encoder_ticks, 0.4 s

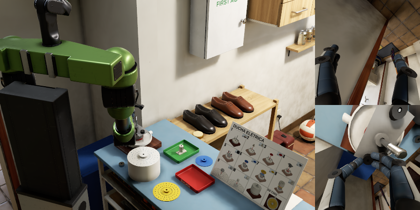R joints -24 26 77 -13 -65 -160, 645 3 1003, -1 -1 -100, -100 -9 1, 17, tips 0 -18 144, 12 16 146, -12 16 146. L joints 41 36 77 -30 -114 -46, 531 686 1112, 33 34 -88, -94 6 -33, 126, tips 0 75 145, 12 -74 147, -12 -74 147. Torso joints 771. Base. Camera -995 -764 2129, 82 30 -49, 33 -94 -2
1777,2339,2923,1896,1311,229,17,0,-18,144,12,16,146,-12,16,146,2515,2462,2922,1707,751,1523,126,0,75,145,12,-74,147,-12,-74,147,771,0,0,2048

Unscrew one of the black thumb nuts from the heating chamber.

1731,2427,2778,1613,1066,836,24,0,-21,144,12,19,146,-12,19,146,2514,2462,2920,1707,752,1524,126,0,75,145,12,-74,147,-12,-74,147,772,0,0,2048
